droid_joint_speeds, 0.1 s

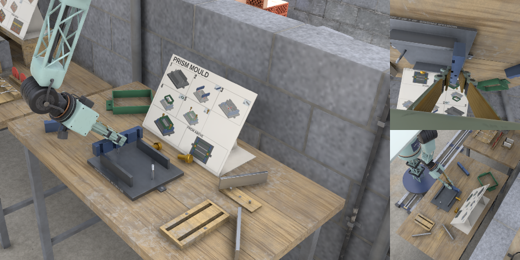R joints 27 63 140 -17 -68 -10, 678 -232 84, 72 -6 -70, 8 100 -1, 24. Torso joints 337. Base. Camera -119 -1275 912, 64 56 -52, 68 -73 5

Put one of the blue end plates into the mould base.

[-0.02, 0.20, -0.09, 0.03, -0.10, -0.03, 1.00, 0.000, 0.000, 0.000, 0.00]
